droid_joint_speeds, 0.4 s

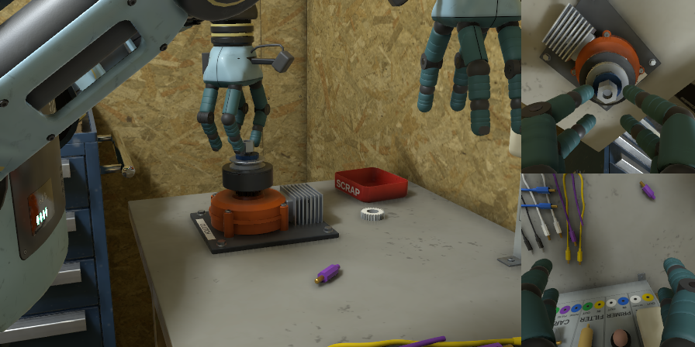R joints 132 0 -128 43 -36 99 124, 545 -61 217, 0 0 -100, 0 100 0, 112, tips 19 -66 131, 19 66 131, -19 66 131, -19 -66 131. L joints 128 68 -98 128 -61 102 -63, 335 230 135, 0 0 -100, -59 -81 0, 29, tips 19 22 131, 19 -22 131, -19 -22 131, -19 22 131. Torso joints 560. Base. Camera 279 -624 313, 10 96 -26, 99 -11 -2

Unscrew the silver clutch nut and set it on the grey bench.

[0.00, 0.00, 0.00, 0.00, 0.00, 0.00, 0.00, 0.00, 0.000, 0.000, 0.000, 0.000, 0.000, 0.000, 0.000, 0.000, 0.000, 0.000, 0.000, 0.000, -0.20, -0.03, 0.15, -0.13, -0.09, 0.05, -2.16, 0.74, 0.000, 0.000, 0.000, 0.000, 0.000, 0.000, 0.000, 0.000, 0.000, 0.000, 0.000, 0.000, -0.001, 0.000, 0.000, 0.000]
